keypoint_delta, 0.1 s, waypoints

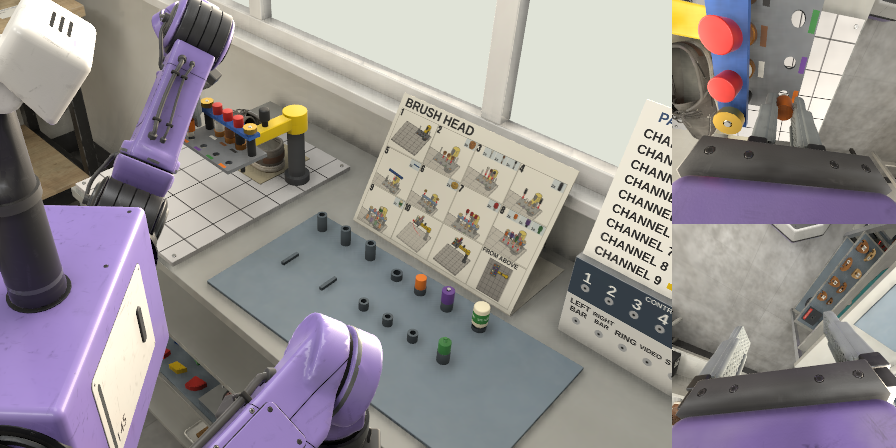R -5 668 403, 0 100 0, 3 0 100, 94. L -304 772 1350, 0 100 0, -74 0 -68, 20. Base. Camera 1001, 0 61 79, 100 0 0

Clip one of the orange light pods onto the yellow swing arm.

R500499500 L500506500516501513487501486 B500500500
